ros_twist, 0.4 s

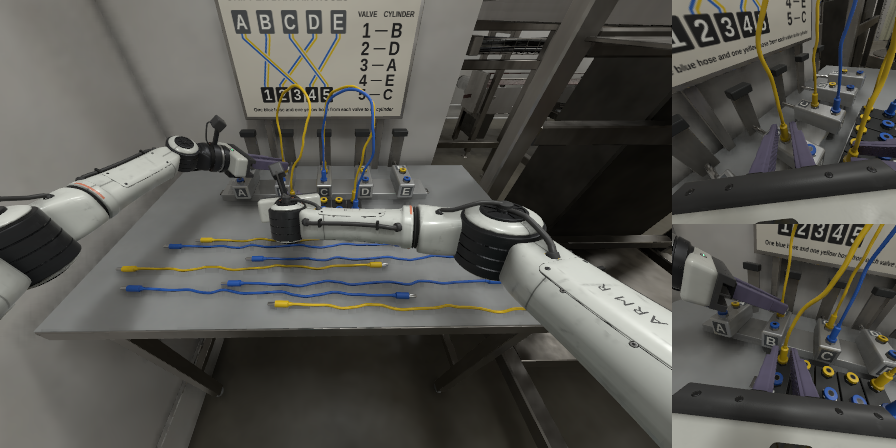R 665 121 73, 89 16 -43, 18 -98 0, 21. L 781 169 108, 61 -67 -42, -74 -67 0, 21. Base. Head 0 43. Camera 153 0 442, 73 0 -68, 0 -100 0

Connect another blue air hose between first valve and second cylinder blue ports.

right_twist: {linear: {x: -0.113, y: -0.022, z: 0.026}, angular: {x: 0.00, y: -0.02, z: 0.00}}
right_gripper: {position: 0.021}
left_twist: {linear: {x: -0.046, y: 0.049, z: 0.018}, angular: {x: 0.01, y: 0.01, z: -0.01}}
left_gripper: {position: 0.021}
cmd_vel: {linear: {x: 0.000, y: 0.000}, angular: {z: 0.000}}
head: {pan: 0.00, tilt: 0.00}
